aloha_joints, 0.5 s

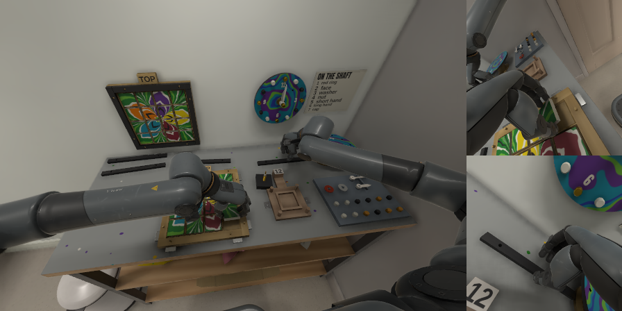R joints 30 78 -44 109 47 -53 53, 606 -351 46, 0 -1 -100, 100 -8 0, 29, tips 17 25 123, 26 69 125, 6 70 124, -13 40 67. L joints 62 49 -73 129 71 -51 0, 389 -72 57, 1 0 -100, 2 100 0, 42, tips 17 -12 124, 26 -72 125, 6 -68 125, -13 -42 57. Torso joints 589. Base. Camera 131 -17 548, 71 -15 -69, -21 -98 0
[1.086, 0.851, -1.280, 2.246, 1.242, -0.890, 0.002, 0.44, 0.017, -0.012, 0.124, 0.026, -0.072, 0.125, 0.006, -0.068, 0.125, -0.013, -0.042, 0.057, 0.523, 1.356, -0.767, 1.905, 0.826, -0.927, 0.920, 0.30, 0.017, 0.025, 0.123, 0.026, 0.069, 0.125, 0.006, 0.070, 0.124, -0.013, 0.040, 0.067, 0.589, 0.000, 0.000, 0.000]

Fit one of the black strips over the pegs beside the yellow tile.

[1.075, 0.874, -1.290, 2.286, 1.267, -0.890, -0.056, 0.28, 0.018, -0.024, 0.123, 0.025, -0.064, 0.124, 0.006, -0.063, 0.123, -0.013, -0.041, 0.057, 0.522, 1.356, -0.767, 1.906, 0.825, -0.928, 0.922, 0.30, 0.017, 0.024, 0.123, 0.025, 0.069, 0.124, 0.006, 0.069, 0.124, -0.013, 0.041, 0.067, 0.589, 0.000, 0.000, 0.000]
